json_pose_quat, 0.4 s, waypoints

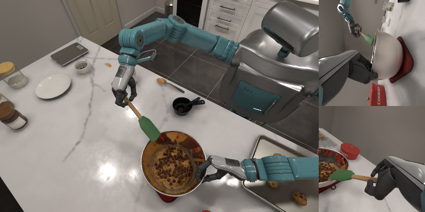R 681 -371 239, 17 24 -96, 98 8 19, 5, tips 17 32 107, 18 60 108, 7 45 63. L 712 -31 112, 66 -29 -69, -3 91 -41, 0, tips 16 -41 124, 21 -51 125, 3 -55 125. Camera 889 -54 710, -45 -38 -81, -60 80 -3
{"right": {"position": [0.681, -0.371, 0.239], "rotation": [0.018, -0.664, -0.733, -0.148], "gripper": 0.005, "thumb": [0.017, 0.032, 0.107], "index": [0.018, 0.060, 0.108], "middle": [0.007, 0.045, 0.063]}, "left": {"position": [0.712, -0.031, 0.112], "rotation": [0.343, -0.088, 0.916, -0.189], "gripper": 0.000, "thumb": [0.016, -0.041, 0.124], "index": [0.021, -0.051, 0.125], "middle": [0.003, -0.055, 0.125]}}

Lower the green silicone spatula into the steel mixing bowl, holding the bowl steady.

{"right": {"position": [0.696, -0.291, 0.195], "rotation": [0.019, -0.668, -0.675, -0.314], "gripper": 0.000, "thumb": [0.017, 0.037, 0.104], "index": [0.019, 0.053, 0.104], "middle": [0.007, 0.045, 0.062]}, "left": {"position": [0.713, -0.031, 0.112], "rotation": [0.342, -0.091, 0.916, -0.190], "thumb": [0.025, -0.076, 0.104], "index": [0.019, -0.029, 0.114], "middle": [0.005, -0.041, 0.117]}}
